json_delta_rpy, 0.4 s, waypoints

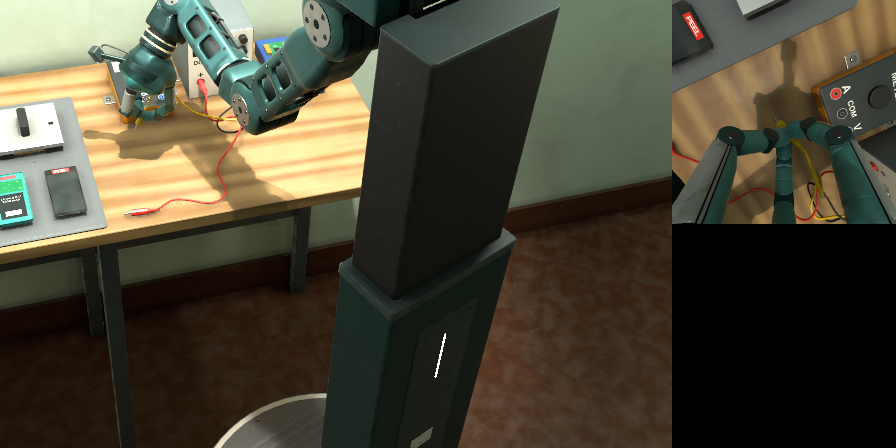R 565 33 73, 20 6 -98, 27 -96 0, 0, tips 0 -1 143, 10 6 149, -10 6 149. Base. Camera -767 811 1311, 51 -50 -70, -64 -76 8

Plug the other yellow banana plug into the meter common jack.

{"arm": {"position": {"x": 50.3, "y": -36.0, "z": 22.0}, "rotation": {"roll": -27.2, "pitch": -4.0, "yaw": 12.5}, "grip": 0.08, "thumb": {"thumb_x": 0.0, "thumb_y": 5.9, "thumb_z": -4.2}, "index": {"index_x": -26.6, "index_y": -15.8, "index_z": -21.8}, "middle": {"middle_x": 26.3, "middle_y": -14.6, "middle_z": -20.6}}, "base": {"forward": -0.1, "left": 0.0, "turn_left": 0.0}}
